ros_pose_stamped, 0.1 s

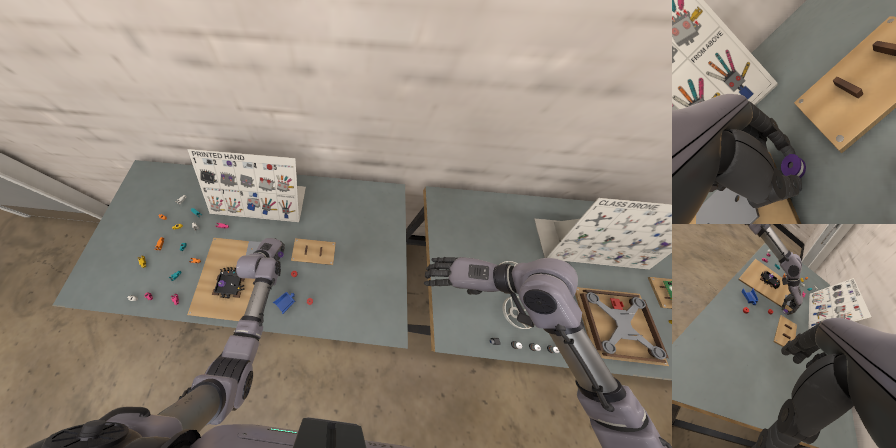R 340 -299 299, 0 0 -100, 18 98 1, 96, tips 15 -12 123, 26 105 124, 5 106 125, -16 106 122, -40 102 103. L 447 275 16, 0 0 -100, -99 13 0, 9, tips 15 -30 125, 22 -63 126, 5 -43 74, -11 -40 66, -27 -38 60. Base. Camera 218 6 944, 39 4 -92, 11 -99 0
right_pose: {position: {x: 0.3398, y: -0.2994, z: 0.2990}, orientation: {x: 0.088, y: 0.996, z: 0.002, w: 0.001}}
right_gripper: {position: 0.0960}
right_thumb: {thumb_x: 0.0150, thumb_y: -0.0121, thumb_z: 0.1230}
right_index: {index_x: 0.0259, index_y: 0.1055, index_z: 0.1244}
right_middle: {middle_x: 0.0050, middle_y: 0.1064, middle_z: 0.1253}
right_ring: {ring_x: -0.0161, ring_y: 0.1062, ring_z: 0.1217}
right_little: {little_x: -0.0397, little_y: 0.1021, little_z: 0.1032}
left_pose: {position: {x: 0.4467, y: 0.2750, z: 0.0157}, orientation: {x: -0.659, y: 0.752, z: 0.001, w: 0.000}}
left_gripper: {position: 0.0086}
left_thumb: {thumb_x: 0.0149, thumb_y: -0.0298, thumb_z: 0.1249}
left_index: {index_x: 0.0219, index_y: -0.0634, index_z: 0.1260}
left_middle: {middle_x: 0.0050, middle_y: -0.0433, middle_z: 0.0738}
left_ring: {ring_x: -0.0113, ring_y: -0.0404, ring_z: 0.0659}
left_little: {little_x: -0.0270, little_y: -0.0376, little_z: 0.0596}
base: {forward: 0.0000, left: 0.0000, turn_left: 0.000}

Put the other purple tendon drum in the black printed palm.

right_thumb: {thumb_x: 0.0150, thumb_y: -0.0120, thumb_z: 0.1231}
right_index: {index_x: 0.0259, index_y: 0.1054, index_z: 0.1244}
right_middle: {middle_x: 0.0050, middle_y: 0.1063, middle_z: 0.1253}
right_ring: {ring_x: -0.0161, ring_y: 0.1062, ring_z: 0.1218}
right_little: {little_x: -0.0397, little_y: 0.1020, little_z: 0.1032}
left_pose: {position: {x: 0.4467, y: 0.2750, z: 0.0167}, orientation: {x: -0.659, y: 0.752, z: 0.001, w: 0.000}}
left_gripper: {position: 0.0000}
left_thumb: {thumb_x: 0.0159, thumb_y: -0.0408, thumb_z: 0.1209}
left_index: {index_x: 0.0209, index_y: -0.0534, index_z: 0.1220}
left_middle: {middle_x: 0.0050, middle_y: -0.0433, middle_z: 0.0708}
left_ring: {ring_x: -0.0113, ring_y: -0.0404, ring_z: 0.0630}
left_little: {little_x: -0.0270, little_y: -0.0376, little_z: 0.0565}
base: {forward: 0.0001, left: -0.0001, turn_left: 0.000}
